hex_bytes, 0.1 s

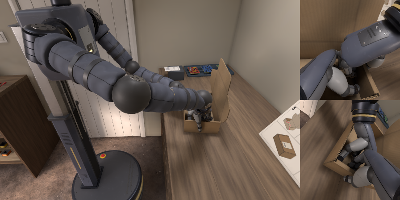R 206 547 582, 12 98 -15, 22 12 97, 4, tips 14 32 126, 23 51 124, 5 52 121, -10 44 55, -22 42 51. L 209 554 595, -3 72 -69, -100 2 7, 63, tips 14 -7 124, 23 -86 125, 6 -86 125, -10 -41 66, -21 -39 60. Base. Camera 1439, -3 55 83, 100 5 0

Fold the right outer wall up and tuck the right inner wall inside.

7D58028077FB7FA807FFF8008008008008008008008008008008008008008008007E47C67BE7EA7FE809552800800800800800800800800800800800800800800800800800800
